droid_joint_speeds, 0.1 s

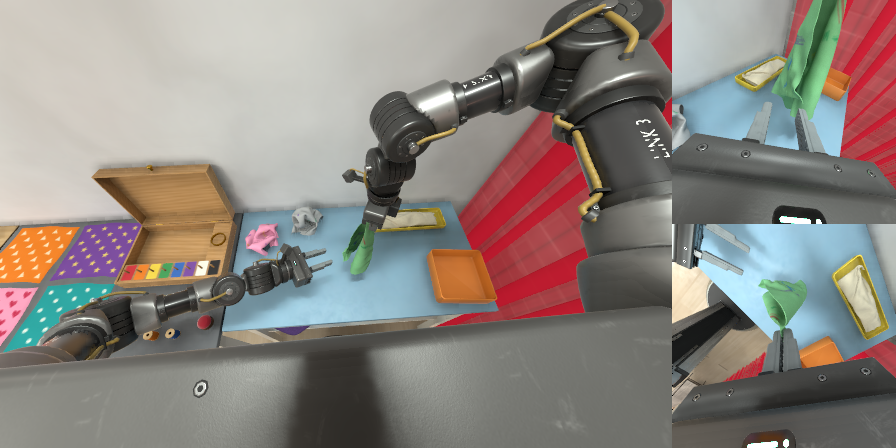R joints 103 18 -112 120 -68 1 127, 430 -133 341, 0 0 -100, 89 -45 0, 2. L joints 28 35 -81 100 2 -1 35, 423 2 177, 36 -88 -30, -92 -38 0, 34. Torso joints 916. Base. Head -5 57. Camera 120 -6 839, 54 -5 -84, -9 -100 0

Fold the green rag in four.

[-0.03, 0.01, 0.02, 0.00, -0.03, -0.03, 0.40, 1.00, -0.20, -0.08, 0.07, 0.10, 0.31, -0.33, -0.18, 0.69, -0.001, 0.000, 0.000, 0.00, 0.00, 0.00]
